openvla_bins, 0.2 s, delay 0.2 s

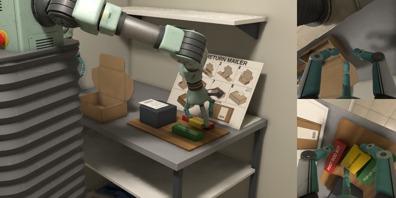R 222 78 1452, 27 83 49, -76 50 -42, 75, tips 0 -43 147, 40 23 147, -40 23 147. L -358 -112 1721, 14 94 31, -69 -13 71, 42, tips 0 29 147, 25 -15 147, -25 -14 147. Base. Camera 592, 1 -95 -31

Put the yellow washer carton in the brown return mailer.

102 113 126 127 126 127 106 128 128 128 127 127 128 129 128 128 128 128 128 128 128 128 75 128 128 128 128 128 128 128 128 128 128 128 128
